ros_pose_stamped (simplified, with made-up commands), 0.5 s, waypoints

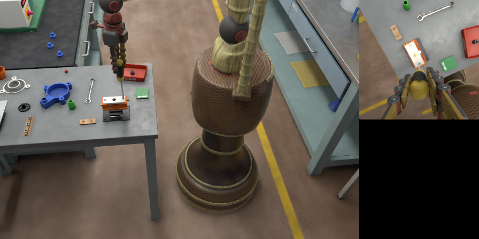R 485 263 1122, 3 0 -100, -20 -98 -1, 31. Base. Camera 140 1290 1974, 6 -67 -74, -99 -11 2
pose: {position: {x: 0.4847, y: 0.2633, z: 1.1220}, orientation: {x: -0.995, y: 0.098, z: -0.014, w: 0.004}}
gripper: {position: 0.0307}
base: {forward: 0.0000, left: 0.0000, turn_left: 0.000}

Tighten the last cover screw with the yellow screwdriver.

pose: {position: {x: 0.4814, y: 0.2583, z: 1.1163}, orientation: {x: -0.855, y: 0.518, z: -0.011, w: 0.007}}
gripper: {position: 0.0000}
base: {forward: 0.0000, left: 0.0001, turn_left: 0.000}
